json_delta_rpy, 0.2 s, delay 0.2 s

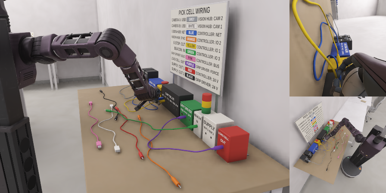R 284 -603 36, 50 -53 -68, 86 40 31, 0, tips 15 31 90, 17 46 91, 6 36 61, -8 34 54, -18 33 49. Base. Camera -829 -711 417, 94 15 -30, 15 -99 -2

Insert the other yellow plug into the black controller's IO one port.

{"arm": {"position": {"x": 0.8, "y": -3.1, "z": 0.0}, "thumb": {"thumb_x": -0.7, "thumb_y": -1.9, "thumb_z": 1.5}, "index": {"index_x": -0.5, "index_y": 2.5, "index_z": 1.6}, "middle": {"middle_x": 0.0, "middle_y": 0.0, "middle_z": -1.4}, "ring": {"ring_x": 0.0, "ring_y": 0.0, "ring_z": -1.0}, "little": {"little_x": 0.5, "little_y": -0.2, "little_z": -1.4}}}
